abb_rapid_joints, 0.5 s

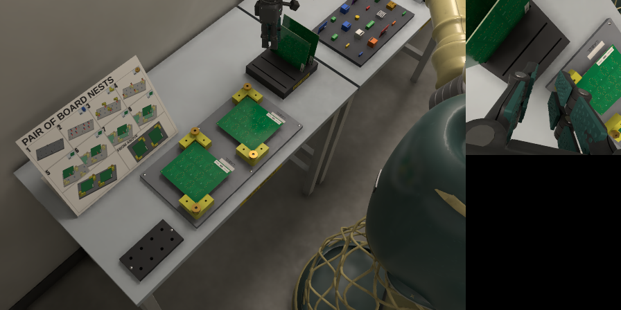R joints 112 71 67 109 -73 -87 30, 636 -421 179, -13 14 -98, -9 98 15, 26. Torso joints 704. Base. Camera 323 639 1317, 20 -46 -86, -92 -39 0
MoveAbsJ [112.1,71.4,66.9,109.1,-73.4,-87.3,29.9], vmax, fine, tool0;
g_MoveTo 26.0;
Set_torso [704.3];
Set_base [0.0,0.0,0.0];

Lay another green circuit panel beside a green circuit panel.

MoveAbsJ [116.0,81.9,68.5,113.5,-82.5,-89.4,51.1], vmax, fine, tool0;
Set_torso [706.7];
